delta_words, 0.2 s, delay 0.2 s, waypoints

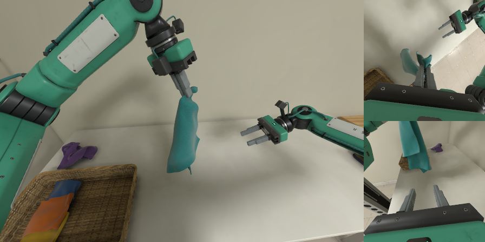R 264 371 390, -90 43 -8, -10 -1 100, 45. L 12 153 344, 40 91 4, 74 -30 -61, 4. Base. Head -5 36. Camera 645, 0 59 81, 100 0 0

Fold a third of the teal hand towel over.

R left 2 up 9 near 3 tipnear 1 tipleft 5 open 4 L right 5 down 4 near 6 tipaway 8 cw 19 tipleft 1 close 4 B500500500 E500500
